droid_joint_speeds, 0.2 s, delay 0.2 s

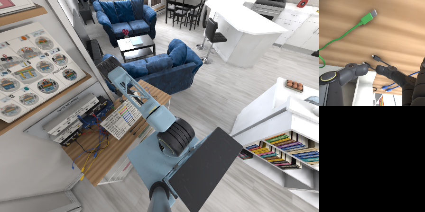R joints -5 73 -10 70 5 53 66, 790 -35 901, -27 -10 -96, 36 -93 0, 16, tips 0 -21 158, 30 123 158, 0 18 160, -30 125 156. Torso joints 761. Base. Camera -7 158 1898, 41 -35 -84, -65 -76 0

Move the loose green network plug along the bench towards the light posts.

[0.08, 0.10, -0.05, -0.19, 0.41, 0.14, 1.13, 0.90, 0.000, 0.000, 0.000, 0.000, 0.000, 0.000, 0.000, 0.000, 0.000, 0.000, 0.000, 0.000, -0.006, 0.000, 0.000, 0.00]
